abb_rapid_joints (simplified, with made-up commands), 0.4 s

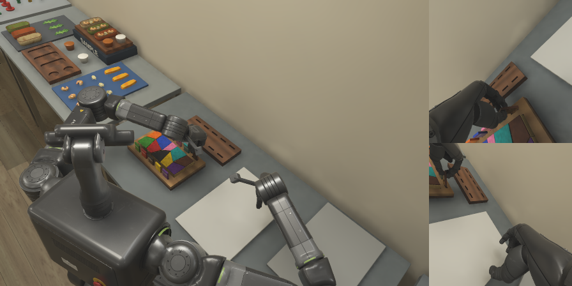R joints 121 84 -104 133 76 -68 43, 392 -298 112, 0 1 -100, 98 18 0, 34, tips 15 13 124, 15 81 126, 6 43 74, -10 40 66, -22 39 60. L joints 98 21 -88 109 56 -88 66, 483 8 85, 6 17 -98, -95 31 0, 2, tips 15 -38 124, 24 -54 126, 6 -56 125, -10 -42 56, -22 -42 51. Torso joints 252. Base. Camera -225 -393 986, 63 28 -73, 47 -88 6
T_ROB_R: MoveAbsJ [120.5,84.0,-104.0,133.3,76.2,-68.4,42.7], v10, fine, tool0;
T_ROB_R: g_MoveTo 33.9;
T_ROB_R: Set_thumb [14.5,13.0,124.4];
T_ROB_R: Set_index [15.1,80.7,125.6];
T_ROB_R: Set_middle [6.4,43.1,74.3];
T_ROB_R: Set_ring [-10.3,39.9,65.9];
T_ROB_R: Set_little [-21.7,38.6,59.7];
T_ROB_L: MoveAbsJ [97.6,21.2,-87.9,108.9,55.6,-87.6,66.3], v10, fine, tool0;
T_ROB_L: g_MoveTo 1.6;
T_ROB_L: Set_thumb [14.6,-38.2,124.5];
T_ROB_L: Set_index [23.8,-54.1,125.7];
T_ROB_L: Set_middle [6.0,-55.6,125.1];
T_ROB_L: Set_ring [-10.0,-41.9,56.2];
T_ROB_L: Set_little [-21.7,-41.8,51.2];
Set_torso [251.8];
Set_base [0.0,0.0,0.0];

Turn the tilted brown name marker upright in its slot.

T_ROB_R: MoveAbsJ [120.4,83.9,-104.1,133.3,76.1,-68.3,42.9], v10, fine, tool0;
T_ROB_R: g_MoveTo 34.3;
T_ROB_R: Set_thumb [14.7,12.9,124.4];
T_ROB_R: Set_index [15.1,80.9,125.6];
T_ROB_R: Set_middle [6.4,43.1,74.4];
T_ROB_R: Set_ring [-10.3,39.9,65.8];
T_ROB_R: Set_little [-21.4,38.6,59.8];
T_ROB_L: MoveAbsJ [101.6,11.4,-95.3,105.7,52.3,-97.9,64.6], v100, fine, tool0;
T_ROB_L: g_MoveTo 0.0;
T_ROB_L: Set_thumb [16.5,-49.3,121.1];
T_ROB_L: Set_index [22.0,-47.5,123.0];
T_ROB_L: Set_middle [6.4,-51.1,123.0];
T_ROB_L: Set_ring [-10.5,-41.4,56.7];
T_ROB_L: Set_little [-21.1,-40.9,51.8];
Set_torso [252.6];
Set_base [-0.1,-0.1,0.0];
